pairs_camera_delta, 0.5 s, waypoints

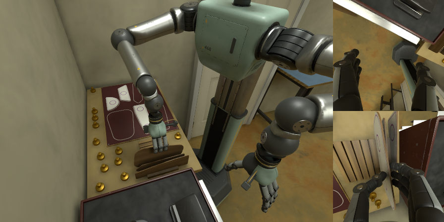R -35 171 827, 7 88 47, 30 43 -85, 8, tips 0 -13 145, 23 12 147, 0 13 146, -23 12 146. L 263 238 576, -1 73 68, -63 -53 57, 126, tips 0 76 145, 23 -74 147, 0 -74 147, -23 -74 147. Base. Camera 1676, 2 -74 -67

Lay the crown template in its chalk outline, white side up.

R: position x=+0 y=+0 z=+0 grip=-8 thumb thumb_x=+0 thumb_y=+10 thumb_z=-2 index index_x=+0 index_y=-7 index_z=-1 middle middle_x=+0 middle_y=-6 middle_z=-1 ring ring_x=+0 ring_y=-6 ring_z=-1 | L: position x=+0 y=+0 z=+0 | base forward=+0 left=+0 turn_left=+0.0
